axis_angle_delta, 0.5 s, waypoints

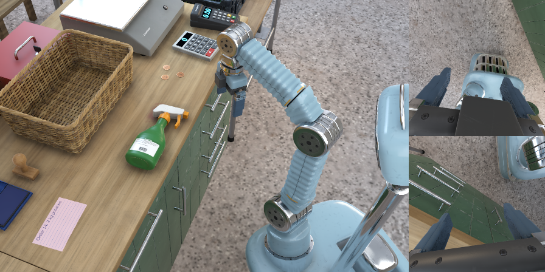R 151 -474 921, 0 0 -100, 0 100 0, 94. L 425 202 921, 0 0 -100, 0 -100 0, 94. Camera 593 281 1798, -28 -58 -77, -91 41 2

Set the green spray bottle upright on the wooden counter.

right position: 0.0 0.0 2.5; rotation: -0.30 -0.82 0.49 0.1
left position: 0.0 0.0 2.5
